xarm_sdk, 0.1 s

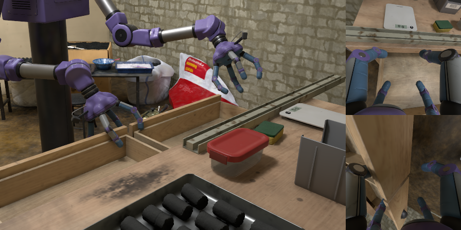R 433 -254 746, 58 1 -81, -29 94 -19, 134, tips 0 -77 179, 77 0 179, 0 77 179, -78 -1 178. L 814 41 911, 56 -46 -69, 10 -79 60, 122, tips 0 71 179, 70 0 179, 0 -70 179, -70 0 179. Camera 903 -1337 1297, -24 90 -37, 96 27 4
right.set_servo_cartesian([432.8, -254.2, 745.8, -166.6, 33.2, -155.3])
right.set_gripper_position(585)
right.move_thumb(0.0, -77.2, 179.1)
right.move_index(76.8, 0.0, 178.6)
right.move_middle(0.0, 76.8, 178.6)
right.move_ring(-77.7, -1.1, 178.4)
left.set_servo_cartesian([814.2, 41.3, 911.1, 138.8, -23.5, 26.3])
left.set_gripper_position(530)
left.move_thumb(0.0, 71.0, 179.0)
left.move_index(70.4, 0.0, 178.6)
left.move_middle(0.1, -70.4, 178.6)
left.move_ring(-70.4, 0.0, 178.6)

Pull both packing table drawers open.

right.set_servo_cartesian([417.6, -246.7, 740.7, -165.9, 32.9, -154.6])
right.set_gripper_position(528)
right.move_thumb(0.0, -72.3, 179.1)
right.move_index(77.3, 0.0, 178.4)
right.move_middle(0.0, 77.4, 178.4)
right.move_ring(-65.4, 12.7, 178.2)
left.set_servo_cartesian([814.0, 41.5, 911.3, 138.8, -23.6, 26.3])
left.set_gripper_position(532)
left.move_thumb(0.0, 70.4, 178.2)
left.move_index(70.8, 0.0, 178.6)
left.move_middle(0.0, -70.8, 178.6)
left.move_ring(-70.8, 0.0, 178.6)
